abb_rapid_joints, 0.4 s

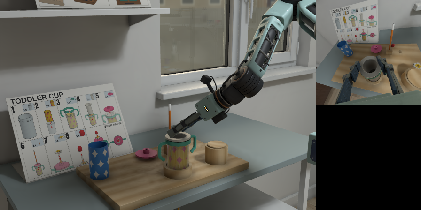R joints 18 58 66 138 -140 67 -58, 479 280 985, 73 27 -62, 34 -94 0, 62. Torso joints 419. Camera -408 983 1362, 79 -55 -25, -58 -82 -2
MoveAbsJ [18.1,57.9,66.4,137.7,-140.2,67.1,-58.3], vmax, fine, tool0;
g_MoveTo 61.6;
Set_torso [418.9];

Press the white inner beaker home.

MoveAbsJ [16.3,61.7,63.0,136.3,-144.0,68.5,-57.7], vmax, fine, tool0;
Set_torso [417.5];
